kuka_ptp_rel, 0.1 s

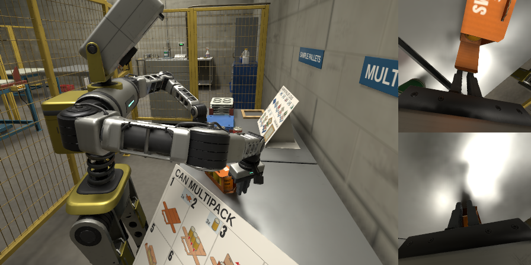R joints 87 21 -108 79 -78 64 -58, 476 -49 55, -8 19 -98, -93 -38 0, 12. L joints 88 69 -112 122 78 -58 -13, 358 243 55, 8 -19 -98, -93 -38 0, 12. Torso joints 473. Base. Camera 301 -742 563, 4 93 -37, 100 -5 -2

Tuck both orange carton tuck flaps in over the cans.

R: PTP_REL {A1 -0.10, A2 0.37, A3 0.94, A4 0.45, A5 0.93, A6 -0.19, A7 -0.25}
L: PTP_REL {A1 0.06, A2 0.64, A3 0.60, A4 0.53, A5 0.61, A6 1.16, A7 -0.47}
